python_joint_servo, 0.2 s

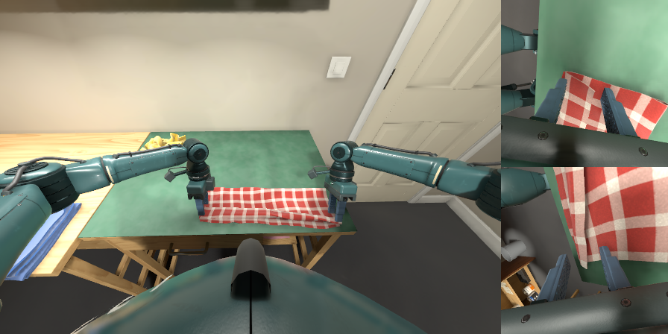R joints 73 46 -95 83 98 -95 -54, 397 -279 814, -50 1 -87, 87 -1 -50, 40. L joints 69 34 -89 86 87 -90 -37, 428 164 808, -29 2 -96, 96 0 -29, 46. Torso joints 390. Base. Head 0 45. Camera 111 0 1320, 71 0 -71, 0 -100 0
right.servo_j([1.268, 0.811, -1.661, 1.441, 1.716, -1.654, -0.935])
right.gripper.move(0.040)
left.servo_j([1.212, 0.593, -1.551, 1.507, 1.512, -1.567, -0.653])
left.gripper.move(0.046)
torso.move(0.390)
base.move(0.000, 0.000, 0.000)
head.move(0.001, 0.787)

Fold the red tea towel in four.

right.servo_j([1.268, 0.811, -1.661, 1.440, 1.716, -1.655, -0.936])
left.servo_j([1.210, 0.592, -1.551, 1.503, 1.513, -1.566, -0.656])
head.move(0.002, 0.786)
